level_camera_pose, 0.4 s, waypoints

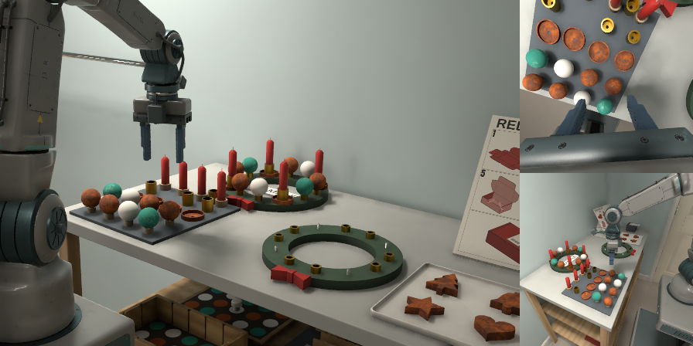R -191 333 1255, 1 100 1, 98 -1 -20, 61. Base. Camera 491, 1 28 96, 100 -3 0
R452583564501600501598499480061 B500500500

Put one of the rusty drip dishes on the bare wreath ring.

R465607572501600500600499496061
